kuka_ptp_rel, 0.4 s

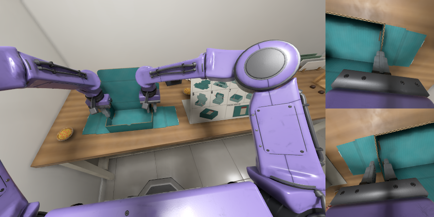R joints 128 3 50 86 -22 -76 80, 494 10 82, 0 0 -100, 2 100 0, 26. L joints 151 2 1 104 11 -55 16, 499 247 71, 0 0 -100, 1 100 0, 0. Torso joints 672. Base. Camera 122 -9 543, 63 -7 -78, -11 -99 0

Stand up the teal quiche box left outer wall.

R: PTP_REL {A1 -0.20, A2 -0.09, A3 -0.06, A4 -0.39, A5 0.04, A6 -0.10, A7 -0.17}
